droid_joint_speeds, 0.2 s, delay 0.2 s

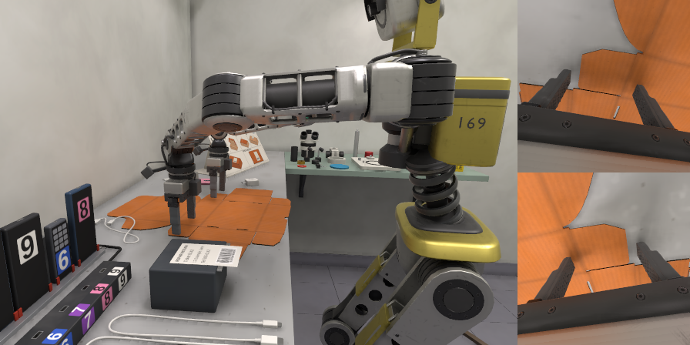R joints 75 29 -87 53 85 -77 17, 575 -246 24, 0 5 -100, 11 -99 -5, 90. L joints 86 9 -112 58 101 -67 53, 541 58 29, 0 -4 -100, 10 -99 4, 90. Torso joints 390. Base. Camera 140 786 354, 26 -94 -23, -96 -28 2

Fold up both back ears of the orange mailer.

[-0.01, -0.02, 0.00, -0.04, 0.00, 0.01, -0.02, 0.18, -0.01, -0.02, 0.00, -0.03, 0.00, -0.01, -0.01, 0.18, -0.002, 0.000, 0.000, 0.00]
